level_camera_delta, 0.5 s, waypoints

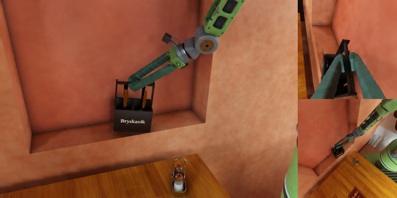R -54 427 974, -76 60 24, -4 -42 91, 11. Camera 644, 0 45 89, 100 0 0

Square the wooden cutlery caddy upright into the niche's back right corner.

R621503534500517499489
